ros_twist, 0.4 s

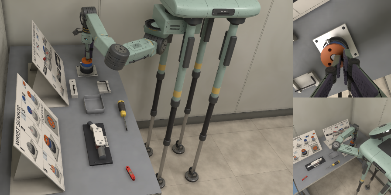R 565 -106 99, 0 0 -100, -45 -89 0, 4. Base. Camera 815 1571 1075, -28 -76 -59, -96 27 11

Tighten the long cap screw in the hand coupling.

twist: {linear: {x: 0.002, y: -0.004, z: 0.000}, angular: {x: 0.00, y: 0.00, z: -2.19}}
gripper: {position: 0.000}
cmd_vel: {linear: {x: 0.000, y: 0.000}, angular: {z: 0.000}}
